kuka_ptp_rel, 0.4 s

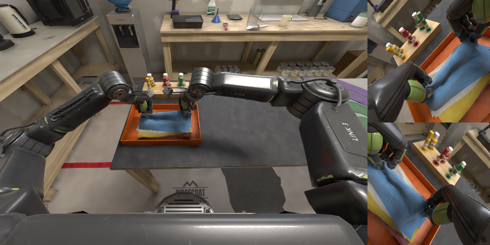R joints 88 25 -90 103 -115 73 -115, 482 -2 72, -16 2 -99, 94 31 -15, 0, tips 16 44 122, 22 55 125, 4 54 124, -13 50 122, -27 52 110. L joints 60 46 -55 114 57 -87 44, 474 166 66, -16 -1 -99, -96 24 15, 0, tips 16 -41 123, 22 -55 126, 4 -52 125, -13 -47 122, -28 -49 109. Torso joints 354. Base. Head 0 52. Camera 98 1 495, 61 0 -79, 0 -100 0

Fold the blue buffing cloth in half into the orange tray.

R: PTP_REL {A1 -1.01, A2 -0.66, A3 -0.30, A4 -2.62, A5 1.48, A6 -0.78, A7 -1.97}
R: GRIP(0.4)
L: PTP_REL {A1 -0.30, A2 -1.01, A3 -0.45, A4 -2.82, A5 0.78, A6 0.30, A7 -1.32}
